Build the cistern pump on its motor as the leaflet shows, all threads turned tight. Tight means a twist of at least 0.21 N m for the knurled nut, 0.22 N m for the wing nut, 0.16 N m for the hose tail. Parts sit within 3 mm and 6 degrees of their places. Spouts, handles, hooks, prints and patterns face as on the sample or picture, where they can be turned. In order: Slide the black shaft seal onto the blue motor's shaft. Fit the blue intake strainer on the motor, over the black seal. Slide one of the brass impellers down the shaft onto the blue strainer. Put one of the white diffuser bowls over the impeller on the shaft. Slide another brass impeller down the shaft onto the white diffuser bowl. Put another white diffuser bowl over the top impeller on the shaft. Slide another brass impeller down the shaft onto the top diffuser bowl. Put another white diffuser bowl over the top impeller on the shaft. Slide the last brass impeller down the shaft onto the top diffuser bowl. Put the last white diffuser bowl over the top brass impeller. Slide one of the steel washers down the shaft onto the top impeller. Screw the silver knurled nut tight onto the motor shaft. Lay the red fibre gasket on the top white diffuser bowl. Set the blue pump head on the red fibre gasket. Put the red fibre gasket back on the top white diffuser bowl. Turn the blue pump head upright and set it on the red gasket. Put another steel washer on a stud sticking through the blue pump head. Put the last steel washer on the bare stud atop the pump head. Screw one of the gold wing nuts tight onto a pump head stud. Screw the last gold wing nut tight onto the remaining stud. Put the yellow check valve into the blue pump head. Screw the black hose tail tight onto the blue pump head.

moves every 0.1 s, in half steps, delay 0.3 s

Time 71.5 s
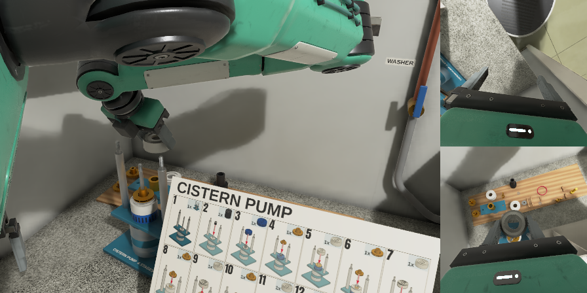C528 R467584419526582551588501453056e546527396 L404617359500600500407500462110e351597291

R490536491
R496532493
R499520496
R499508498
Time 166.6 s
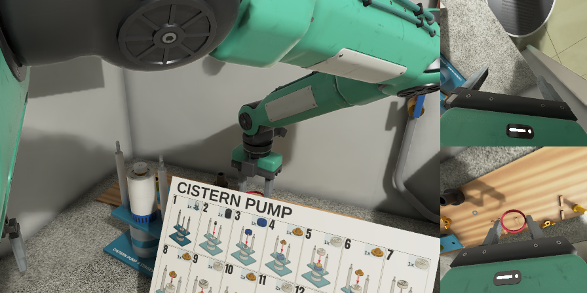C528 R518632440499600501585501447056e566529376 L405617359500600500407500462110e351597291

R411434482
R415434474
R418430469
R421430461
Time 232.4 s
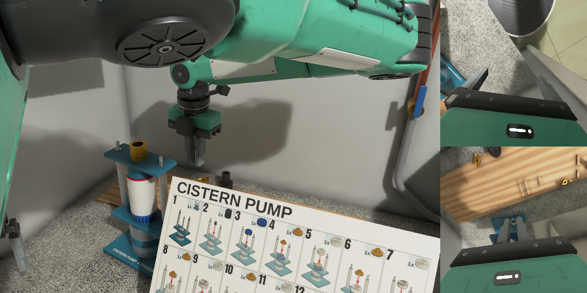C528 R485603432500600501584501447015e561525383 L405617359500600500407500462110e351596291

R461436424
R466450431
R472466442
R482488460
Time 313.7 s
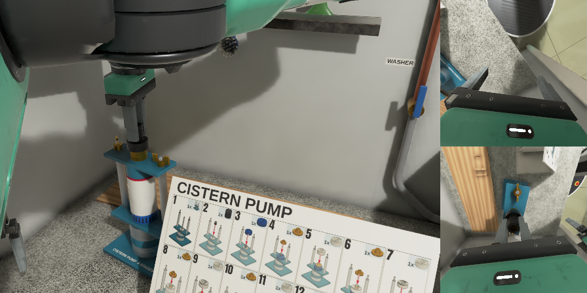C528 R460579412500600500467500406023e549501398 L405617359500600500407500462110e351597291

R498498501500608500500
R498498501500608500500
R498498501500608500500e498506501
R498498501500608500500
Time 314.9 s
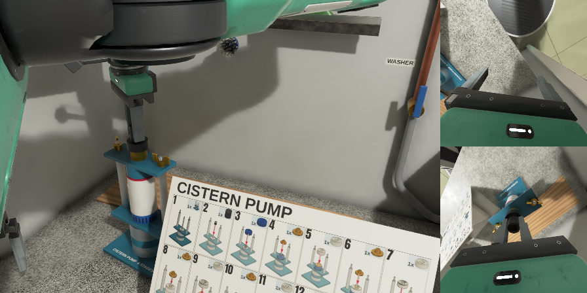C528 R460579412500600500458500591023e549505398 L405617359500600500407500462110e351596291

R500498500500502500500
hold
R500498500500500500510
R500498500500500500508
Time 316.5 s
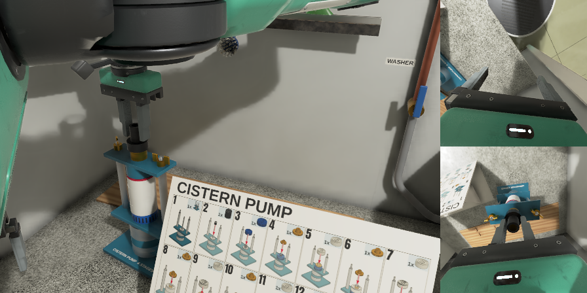C528 R460579412500600500408500540031e549504398 L405617359500600500407500462110e351596291

R497498499500390500500
R499498496500390500500e495492504
R499498496500392500500
R499496496500392500500
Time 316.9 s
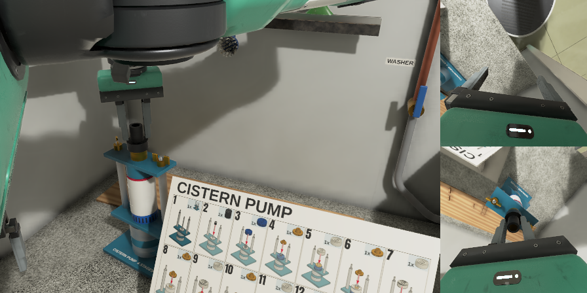C528 R460579412500600500408500462031e549503398 L405617359500600500407500462110e351596291

R499498498500392500500
R499498498500390500500e499494503
R499498498500390500500
R499498496500390500500
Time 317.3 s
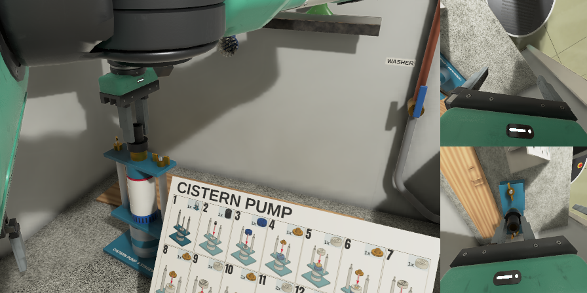C528 R460579412500600500463500407031e549502398 L404617359500600500407500462110e351597291

R499498496501392502500e499494503
R499498496501392502500
R497496499502390499500
R499498498502390499500e495494504 Le501502502
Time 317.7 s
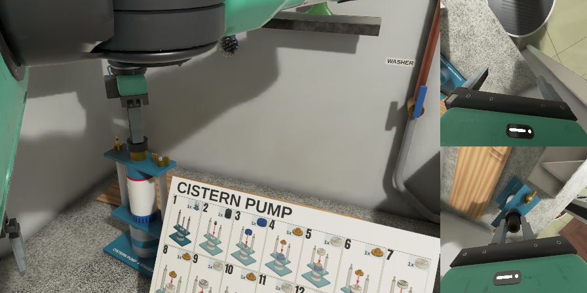C528 R460579412500600500550500413031e549501398 L405617359500600500407500462110e351596291

R499498498500390500500
R499498496500392500500
R499498496500392500500e497494503 Le501502502
R499498496500390500500
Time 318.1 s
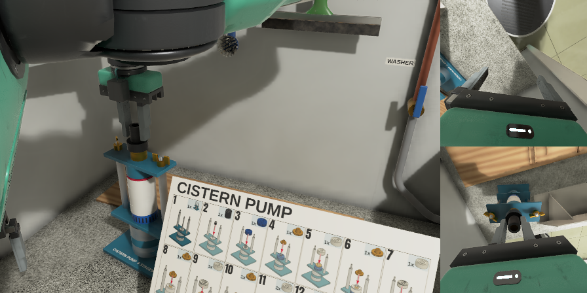C528 R460579412500600500594500466031e548500399 L404617359500600500407500462110e351596291

R499496498500390500500
R499496498500390500500e494496502
R499498498500394500500 Le499500503
R499498496500414500500
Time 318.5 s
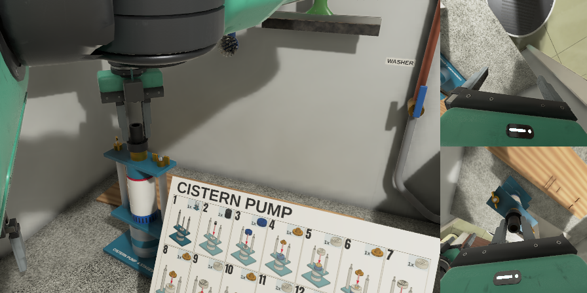C528 R460579412500600500590500544031e548499399 L405617359500600500407500462110e351597291

R499498496500438500500
R499500496500466500500
hold
hold
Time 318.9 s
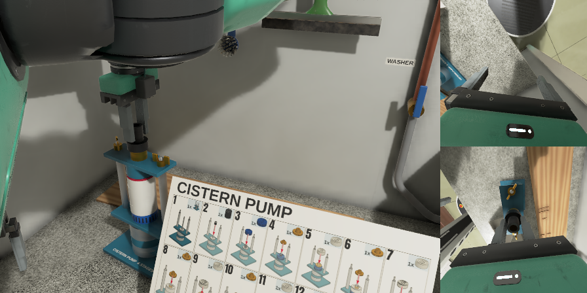C528 R460579412500600500541500591031e548497399 L405617359500600500407500462110e351597291

R499498496500500500469
hold
hold
hold
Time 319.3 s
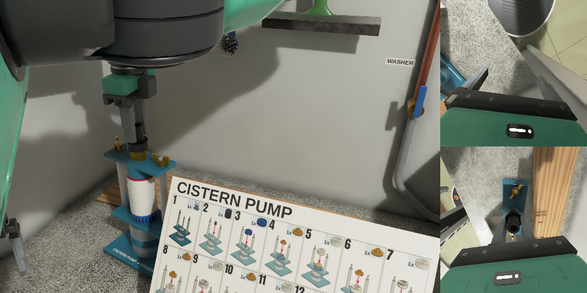C528 R460579412500600500532500595031e548497399 L405617359500600500407500462110e351597291

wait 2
R499498498500546500500
R499498498500590500500
R499498496500608500500e500506500
R499498496500608500500
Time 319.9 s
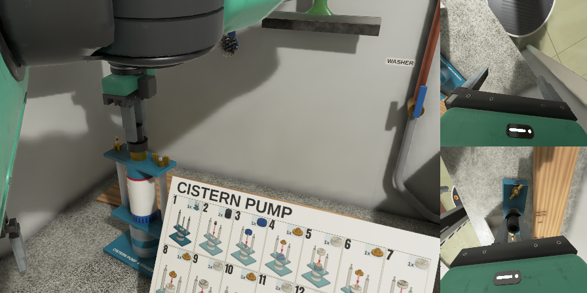C528 R460579412500600500535500594023e548497399 L405617359500600500407500462110e351597291

R499498496500608500500e496504501
R499498496500610500500
R499498496500610500500
R499498496500610500500e498502501
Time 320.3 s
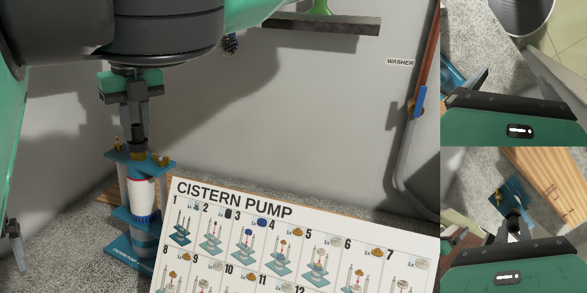C528 R460579412500600500594500533023e548499399 L405617360500600500407500462110e351597291

R497498497500608500500
R497498497500608500500
R497498497500608500500
R497498497500610500500e497504503
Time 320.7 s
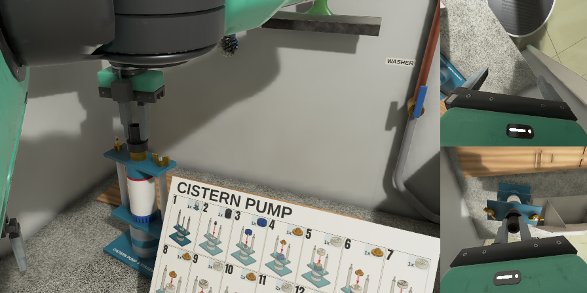C528 R460579412500600500593501464023e549500399 L405617359500600500407500462110e351597291

R497498497500610500500
R497498497500610500500
R497498497500610500500e497502503
R497498497500610500500
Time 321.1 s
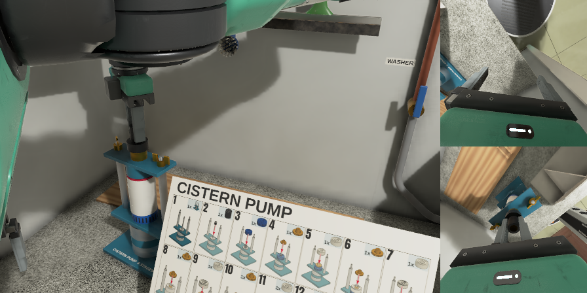C528 R460579412500600500539501408023e549501398 L405617359500600500407500462110e351596291

R497498497500608500500
R496498499500608500500
R496498499500610500500e499502503
R496498499500610500500
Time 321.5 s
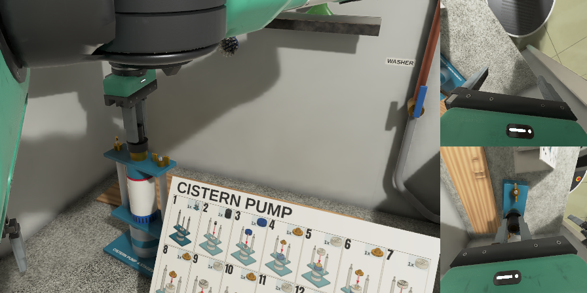C528 R460579412500600501461500408023e549501398 L405617359500600500407500462110e351597291

R497498499500610500500
R497498499500608500500
R497498499500608500500e500506500
R497498499500610500500
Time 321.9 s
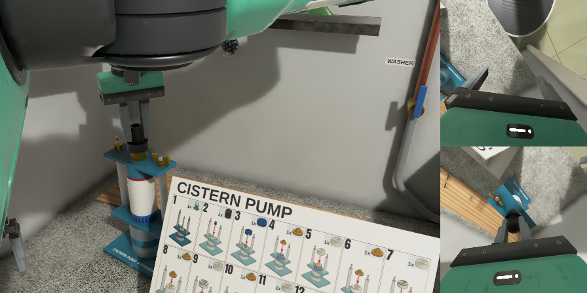C528 R460579412500600501407500464023e549503398 L405617359500600500407500462110e351597291

R497498499500610500500e498504501
R497498499500610500500
R497498499500610500500e496504501
R497498499500606500500 Le501506504
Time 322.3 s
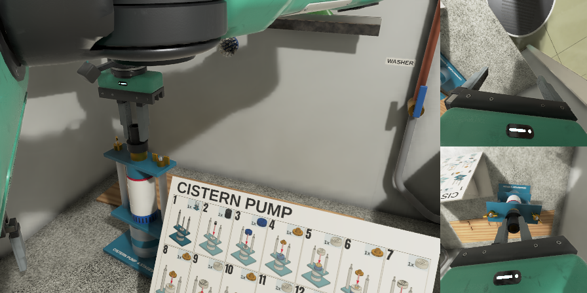C528 R460579412500600500414500550023e549505398 L405617359500600500407500462110e351596291

R499498498500588500500e500504500
R499498498500564500500
R499498498500534500500
hold
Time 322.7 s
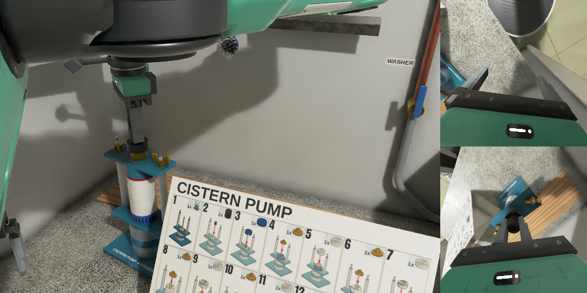C528 R460579412500600500464500593023e549505398 L405617359500600500407500462110e351596291

R499498498500502500500
hold
R499498498500500500510
R499498498500500500508
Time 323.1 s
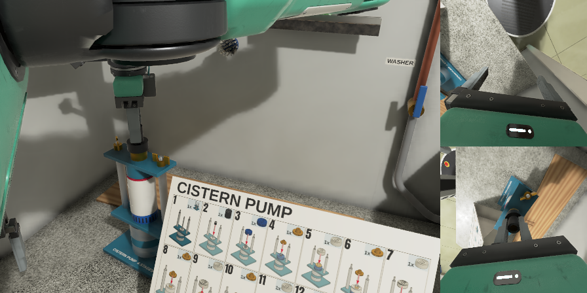C528 R460579412500600500485500599023e549506398 L404617359500600500407500462110e351597291

hold
hold
R499498496500492500500
R499498496500456500500
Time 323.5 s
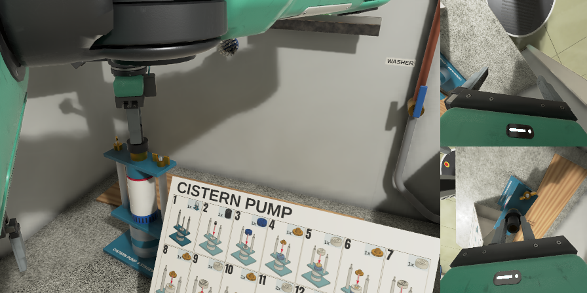C528 R460579412500600500485500599031e549506398 L405617359500600500407500462110e351597291

R499498496500416500500e497492503
R499498496500394500500
R499498496500390500500
R499498496500392500500e499492503
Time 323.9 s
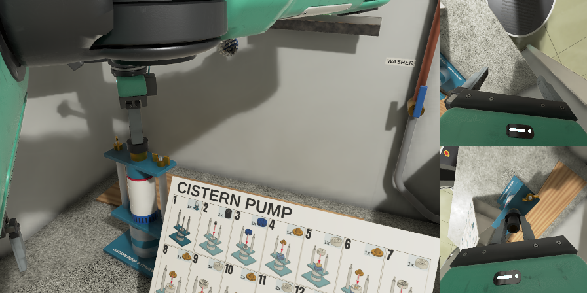C528 R460579412500600500464500593031e550506398 L405617359500600500407500462110e351597291

R499498498500392500500
R497496499500392500500
R497498497500390500500
R499498496500390500500e499490503
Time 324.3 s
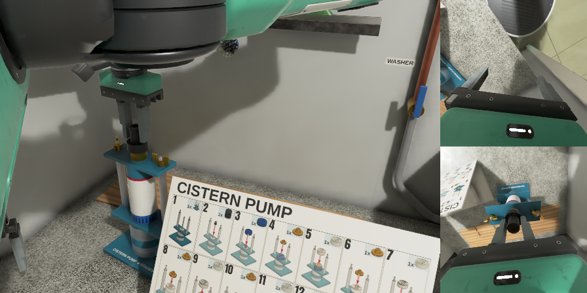C528 R460579412500600500408500540031e549504398 L405617359500600500407500462110e351597291

R499498496500390500500
R499498496500392500500
R499498496500390500500
R499498498500390500500e497492503
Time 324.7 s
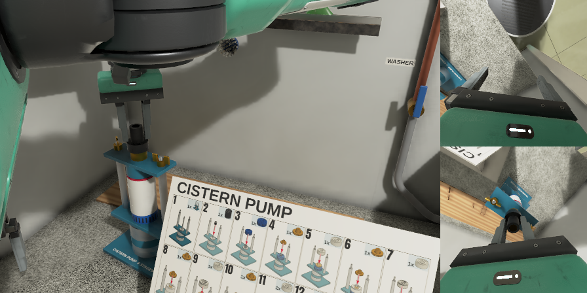C528 R460579412500600500408500462031e549503398 L405617360500600500407500462110e351597291

R499498498502392499500
R499496498502392499500
R499498496500390500500e497494503
R499498496500390500500
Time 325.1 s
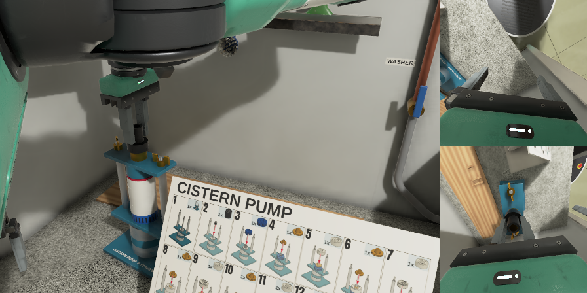C528 R460579412500600500463500407031e549502398 L405617359500600500407500462110e351597291

R499498496500392500500
R499498496500392500500e497496503
R499498498500390500500
R499498498500390500500e495490504 Le501500502
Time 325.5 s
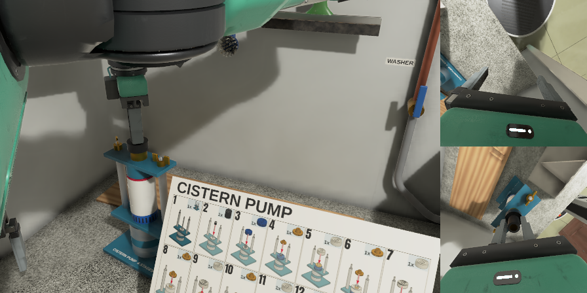C528 R460579412500600500542501409031e549501399 L405617359500600500407500462110e351597291

R499498496500392500500
R497496499502392499500
R499498498502390499500
R499498496500390500500e496492501 Le501502502
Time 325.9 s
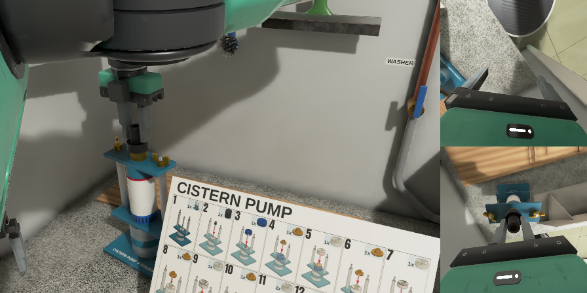C528 R460579412500600500594500467031e548500399 L405617359500600500407500462110e351596291

R499498496500392500500
R499498498500390500500
R499498498500394500500e496496501
R499498498500414500500 Le499500503
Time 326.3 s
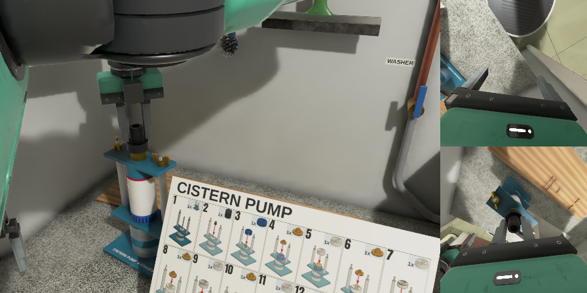C528 R460579412500600500590500544031e548499399 L405617359500600500407500462110e351597291

R499498496500436500500
R499496496500466500500
hold
hold
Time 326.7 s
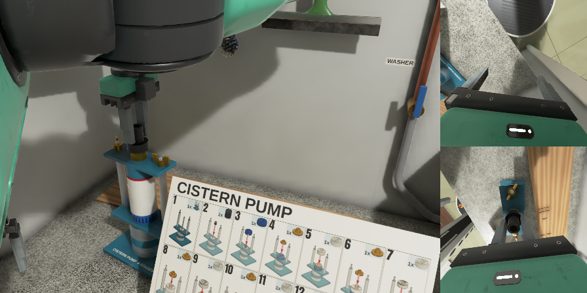C528 R460579412500600500536500593031e547497399 L405616360500600500407500462110e351597291

R499498498500500500469
hold
hold
hold
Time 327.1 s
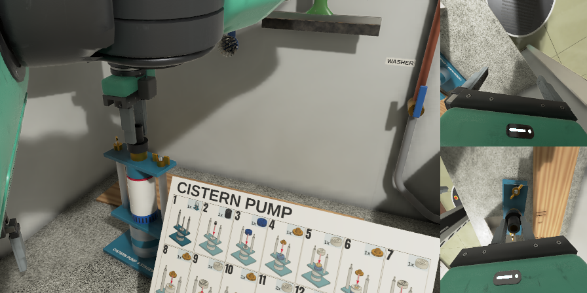C528 R460579412500600500532500595031e547497399 L405617359500600500407500462110e351597291

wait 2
R499498496500544500500
R499498496500590500500
R499498496500608500500
R499498496500608500500e498506501
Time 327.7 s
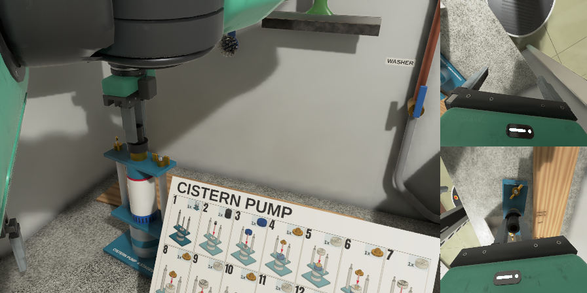C528 R460579412500600500534500594024e547497399 L405617359500600500407500462110e351597291

R499498496500610500500
R499498496500610500500
R499498496500610500500e496506501
R497498497500610500500
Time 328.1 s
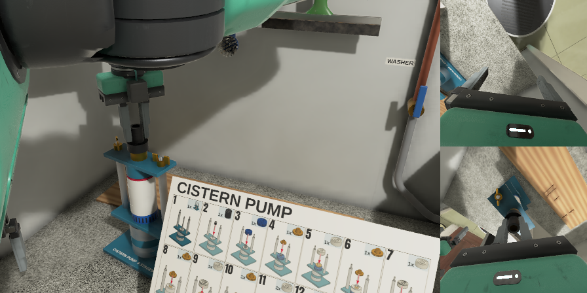C528 R460579412500600500590500543024e548498399 L405617359500600500407500462110e351597291

R497498497500610500500e501504502
R497498497500608500500
R497498497500608500500e499504503
R497498497500610500500
